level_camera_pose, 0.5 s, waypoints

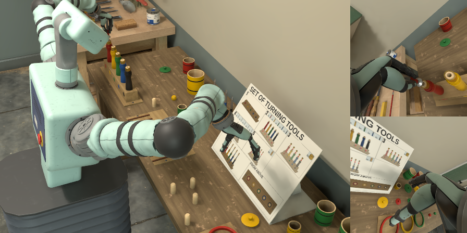R 189 880 1049, 0 100 0, 96 0 -27, 81, tips 13 -10 103, 18 89 104, 3 90 105. L -320 928 1991, -1 100 3, -68 2 -73, 0, tips 12 -32 104, 21 -45 106, 5 -44 104. Base. Camera 1146, 0 58 81, 100 0 0
R547720512500600500596500473081t500500500i500500500m500500500 L420732748499600503432502427000t500500500i500500500m500500500 B500500500

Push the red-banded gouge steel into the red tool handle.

L420737748499600504432502427000t502489496i497508497m500503499
